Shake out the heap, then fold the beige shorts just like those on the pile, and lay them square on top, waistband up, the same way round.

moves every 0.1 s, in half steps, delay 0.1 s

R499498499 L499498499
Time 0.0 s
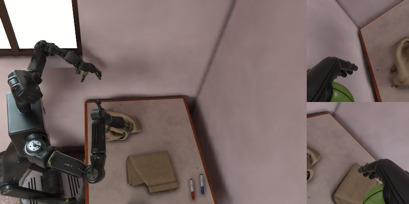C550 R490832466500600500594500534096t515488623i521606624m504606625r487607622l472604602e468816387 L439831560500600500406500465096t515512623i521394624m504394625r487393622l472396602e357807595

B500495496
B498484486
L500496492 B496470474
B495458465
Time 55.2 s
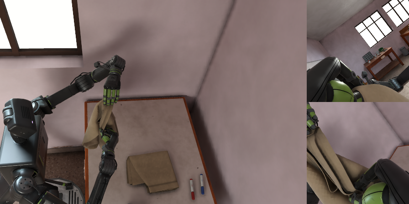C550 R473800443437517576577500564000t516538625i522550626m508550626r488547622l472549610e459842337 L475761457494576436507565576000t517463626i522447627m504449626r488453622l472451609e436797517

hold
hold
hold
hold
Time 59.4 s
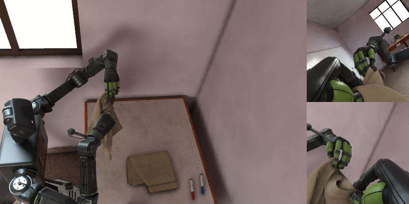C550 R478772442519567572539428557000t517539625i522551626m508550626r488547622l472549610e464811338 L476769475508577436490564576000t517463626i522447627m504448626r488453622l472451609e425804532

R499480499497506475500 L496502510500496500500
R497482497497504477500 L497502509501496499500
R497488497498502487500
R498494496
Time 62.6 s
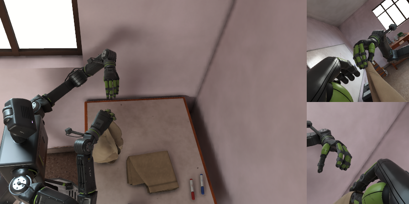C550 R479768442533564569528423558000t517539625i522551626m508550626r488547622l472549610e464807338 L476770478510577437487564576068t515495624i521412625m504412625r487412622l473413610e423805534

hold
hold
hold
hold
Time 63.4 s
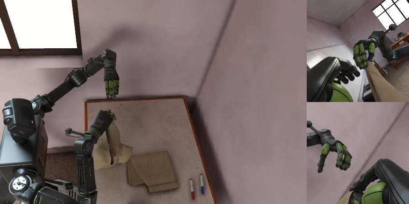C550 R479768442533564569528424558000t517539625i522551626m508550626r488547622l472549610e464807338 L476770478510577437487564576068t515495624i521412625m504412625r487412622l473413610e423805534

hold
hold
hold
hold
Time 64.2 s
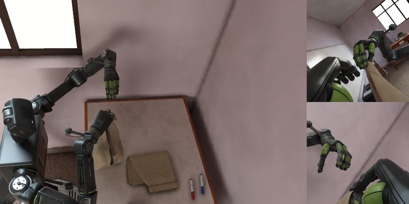C550 R479768442533564569528423558000t517539625i522551626m508550626r488547622l472549610e464807338 L476770478510577437487564576068t515495624i521412625m504412625r487412622l473413610e423805534

hold
hold
hold
hold
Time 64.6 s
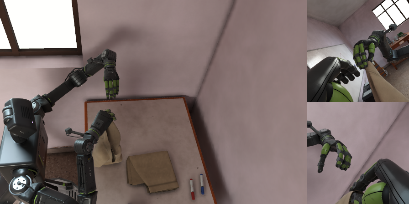C550 R479768442533564569528424558000t517539625i522551626m508550626r488547622l472549610e464807338 L476770478510577437487564576068t515495624i521412625m504412625r487412622l473413610e423805534

hold
hold
hold
hold
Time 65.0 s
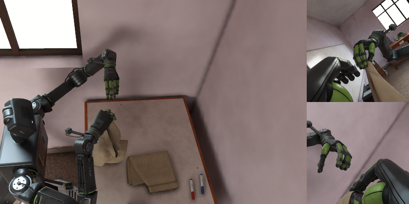C550 R479768442533564569528423558000t517539625i522551626m508550626r488547622l472549610e464807338 L476770478510577437487564576068t515495624i521412625m504412625r487412622l473413610e423805534

hold
hold
hold
hold
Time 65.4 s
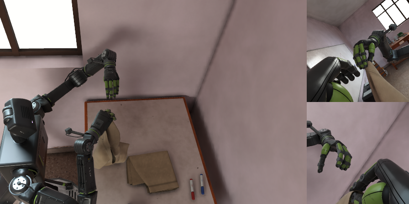C550 R479768442533564569528423558000t517539625i522551626m508550626r488547622l472549610e464807338 L476770478510577437487564576068t515495624i521412625m504412625r487412622l473413610e423805534

hold
hold
hold
hold
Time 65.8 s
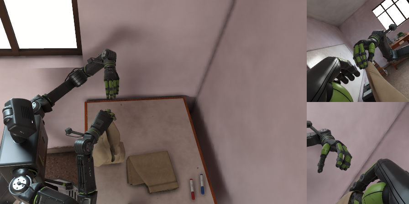C550 R479768442533564569528423558000t517539625i522551626m508550626r488547622l472549610e464807338 L476770478510577437487564576068t515495624i521412625m504412625r487412622l473413610e423805534

hold
hold
hold
hold
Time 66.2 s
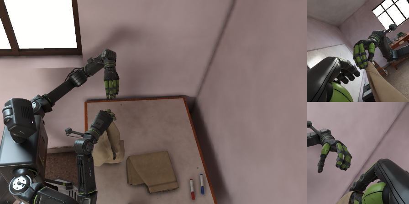C550 R479768442533564569528423558000t517539625i522551626m508550626r488547622l472549610e464807338 L476770478510577437487564576068t515495624i521412625m504412625r487412622l473413610e423805534

hold
hold
hold
hold
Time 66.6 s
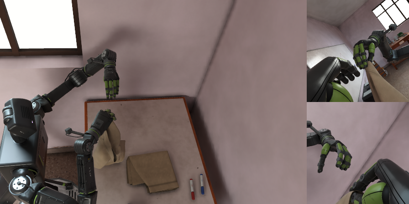C550 R479768442533564569528423558000t517539625i522551626m508550626r488547622l472549610e464807338 L476770478510577437487564576068t515495624i521412625m504412625r487412622l473413610e423805534

hold
hold
hold
hold
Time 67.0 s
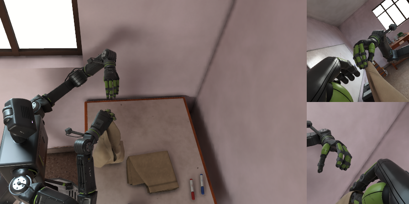C550 R479768442533564569528423558000t517539625i522551626m508550626r488547622l472549610e464807338 L476770478510577437487564576068t515495624i521412625m504412625r487412622l473413610e423805534

hold
Le510506493
Le514514488
Le522516483
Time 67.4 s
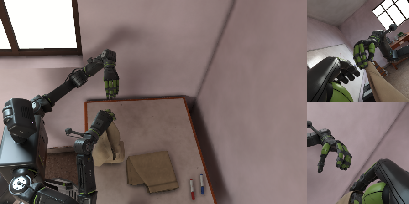C550 R479768442533564569528423558000t517539625i522551626m508550626r488547622l472549610e464807338 L476770478510577437487564575068t515495624i521412625m504412625r487412622l473413610e424806534

Le526518478
R497496497 L494498506500498500500e517518485
R499492501500502500500 L488500536500494500500
R499488507500506500500 L482502563501492499500
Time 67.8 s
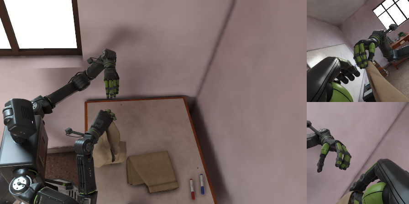C550 R479768442533564569528424558000t517539625i522551626m508550626r488547622l472549610e464807338 L475770479511577437486564575068t515495624i521412625m504412625r487412622l473413610e428810530

R496486510501506499500 L478504575500490497500
R496488510501506499500 L479506577500490500500
R500488508500506500500 L482506571500490500500
R503488506500506500500 L483506561501488499500
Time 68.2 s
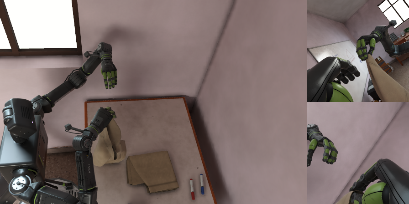C550 R479765444536564568531423556000t517539625i522551626m508550626r488547622l472549610e465805341 L472771496516576437480565574068t515495624i521412625m504412625r487412622l473413610e421811536

R503486506500506500500 L486508550501488499500
R500486506500506500500 L487508540499488501500
R499486507501508499500 L491512530492488509500
R500486508501508499500 L492514523486486514500
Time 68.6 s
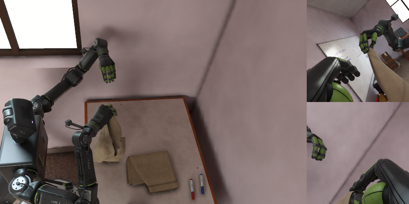C550 R480763446539564566534423555000t517539625i522551626m508550626r488547622l472549610e465802344 L469774507522576438473566571068t515495624i521412625m504412625r487412622l473413610e415813541

R500486508500508500500 L492514520483484517500
R500486508500508500500 L492514520482484519500
R500486508500508500500 L492518520481484520500
R502486510500508500500 L493520519481482520500
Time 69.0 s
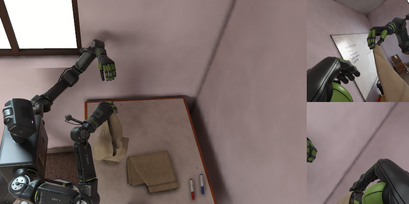C550 R481761449543564563537424553000t517539625i522551626m508550626r488547622l472549610e465798347 L468778512519570431456569557068t515495624i521412625m504412625r487412622l473413610e408819545

R502484510501508499500 L493522519479482519500
R500484511501508499500 L493524519479482519500
R500484511500508500500 L492526517479482522500
R502484510500508500500 L492528517479482522500
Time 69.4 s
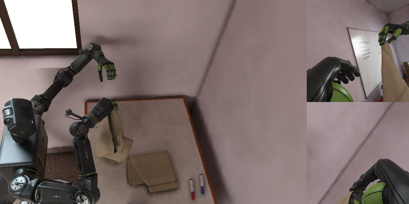C550 R482758452547564560540423550000t517539625i522551626m508550626r488547622l472549610e465795351 L467783517520561423439569539068t515495624i521412625m504412625r487412622l473413610e398825548

R502484510501508499500 L493530516478482520500
R502484510501508499500 L493530513478482520500
R502484510500510500500 L493532513479482522500e441508507
R500484511500510500500 L493534513481482520500e446518501
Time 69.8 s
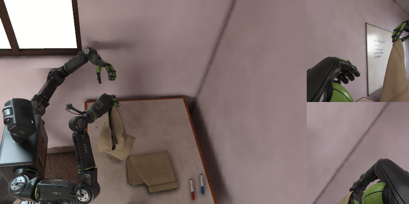C550 R483755455551564557543423548000t517539625i522551626m508550626r488547622l472549610e465791356 L466790521522550416424562518068t515495624i521412625m504412625r487412622l473413610e384828551

R500484511500508500500 L493534510479482519500e455524498
R502486510500508500500 L495536509479482522500e463530495
R502486510500508500500 L494538506481482520500e466534492
R500484508501508499500 L494538506481484520500e467534491
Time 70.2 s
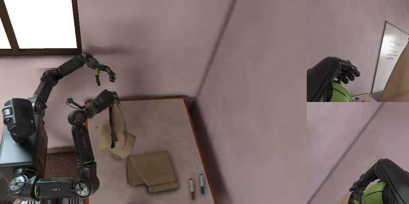C550 R484753458555564554546423545000t517539625i522551626m508550626r488547622l472549610e464787360 L466797524527540413414551497068t515495624i521412625m504412625r487412622l473413610e373833551

R500484508501508499500 L493538504481484520500e469532489
R500484508500508500500 L493538504482484519500e470532488
R500486508500508500500 L494538503483484517500e473530488
R502488510500506500500 L494536503482486516500e474528486
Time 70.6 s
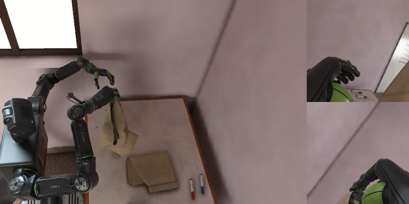C550 R485750461558564550549423542000t517539625i522551626m508551626r488547622l472549610e463783364 L465806525533531411409536479068t515495624i521412625m504412625r487412622l473413610e366840549

R502486507501506499500 L494534500482486516500
R502486507501508499500 L494534500485486516500
R502488507500508500500 L496536499485486516500
R499488507500506500500 L496536499485488516500
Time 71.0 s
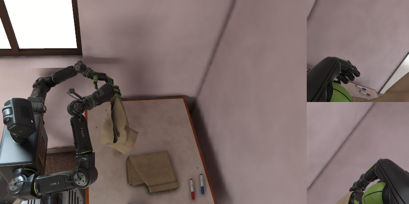C550 R486748463561564547551423539000t517539625i522551626m508551626r488547622l472549610e461780368 L465814526540524412409521465068t515495624i521412625m504412625r487412622l473413610e360846546

R499488507500506500500 L496534499486488514500
R500488506500506500500 L497534497486488514500
R500488506500506500500 L496534496486488514500
R499490504501504499500 L497528497488488513500
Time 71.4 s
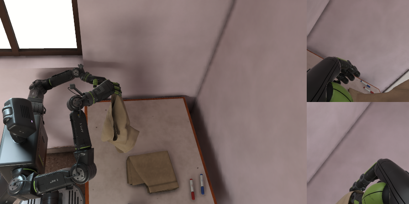C550 R487746465562564544552424537000t517539625i522551626m508551626r488547622l472549610e460778372 L465822527546519413411506454068t515495624i521412625m504412625r487412622l473413610e354849543

R499492501501502499500 L497514497
hold
hold
hold
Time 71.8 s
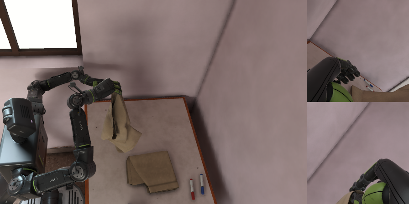C550 R487745466563564543553423536000t517539625i522551626m508551626r488547622l472549610e459777373 L465825527549517414413500450068t515495624i521412625m504412625r487412622l473413610e352850542

L497498497
hold
hold
hold
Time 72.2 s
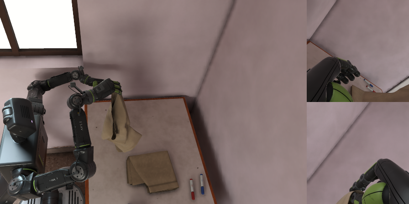C550 R487745466563564543553423536000t517539625i522551626m508551626r488547622l472549610e459777373 L465826527549517414413500451068t515495624i521412625m504412625r487412622l473413610e352850542

hold
hold
hold
hold
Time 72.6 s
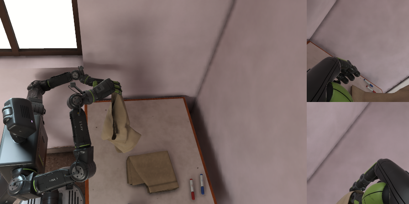C550 R487745466563564543553423536000t517539625i522551626m508551626r488547622l472549610e459777373 L465826527549517414413500451068t515495624i521412625m504412625r487412622l473413610e352850542

hold
hold
hold
hold
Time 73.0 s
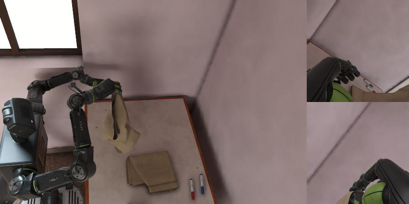C550 R487745466563564543553423536000t517539625i522551626m508551626r488547622l472549610e459777373 L465826527549517414413500451068t515495624i521412625m504412625r487412622l473413610e352850542

hold
hold
hold
hold
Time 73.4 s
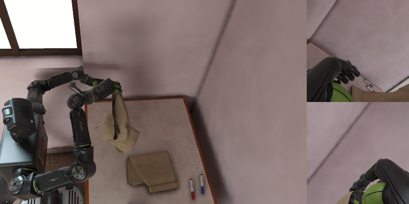C550 R487745466563564543553423536000t517539625i522551626m508551626r488547622l472549610e459777373 L465825527549517414413500451068t515495624i521412625m504412625r487412622l473413610e352850542

hold
hold
hold
hold
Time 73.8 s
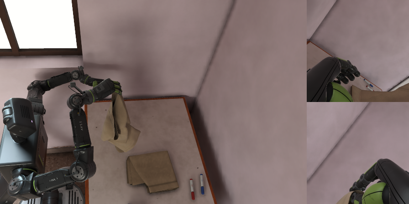C550 R487745466563564543553423536000t517539625i522551626m508551626r488547622l472549610e459777373 L465825527549517414413500451068t515495624i521412625m504412625r487412622l473413610e352850542

hold
hold
hold
hold
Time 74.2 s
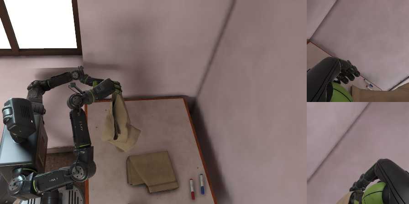C550 R487745466563564543553423536000t517539625i522551626m508551626r488547622l472549610e459777373 L465826527549517414413500451068t515495624i521412625m504412625r487412622l473413610e352850542

hold
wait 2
R503498489506508503500 L501498484
R509500479513514507500 L505500472
R511500474514516508500 L506500467500498500500
